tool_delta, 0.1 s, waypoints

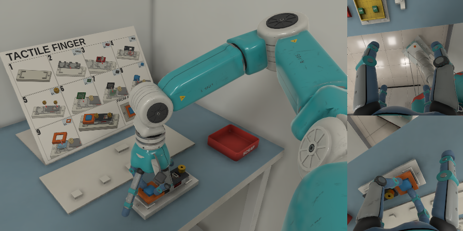R -32 494 511, 0 100 0, -87 0 50, 20, tips 0 -17 120, 89 0 115, 0 16 120, -91 0 113. L -192 276 112, 0 100 0, 14 0 99, 126, tips 0 73 123, 73 0 123, 0 -73 123, -73 0 123. Camera 536, 2 51 86, 100 -4 0

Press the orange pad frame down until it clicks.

R500500484500500500506t500495500i501500499m500505501r500500500 L501501500500500500500
